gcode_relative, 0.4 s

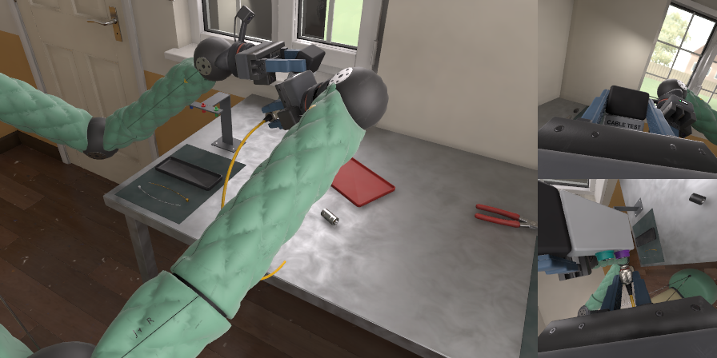R 842 36 1210, -45 75 -49, 36 -35 -87, 20. L 912 87 1290, 78 -60 17, -61 -79 8, 60. Camera 732 -643 1578, 12 79 -60, 99 -15 0

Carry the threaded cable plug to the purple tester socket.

T1 G91 G1 X0.0 Y-0.1 Z0.1 A0.0 B0.0 C0.0 S0.0
T2 G91 G1 X-0.8 Y0.0 Z0.6 A0.0 B0.0 C0.0 S49.8
